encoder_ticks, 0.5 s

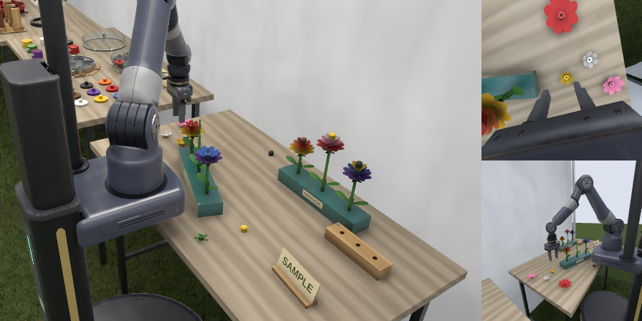R joints -48 46 87 0 48 55, 375 347 129, 0 0 -100, 13 99 0, 48. Torso joints 550. Base. Camera -359 -1013 876, 52 69 -51, 82 -57 6
1507,2566,3035,2050,2589,2670,48,550,0,0,2048

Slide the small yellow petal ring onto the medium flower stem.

1513,2676,2993,2052,2516,2668,48,550,0,0,2048
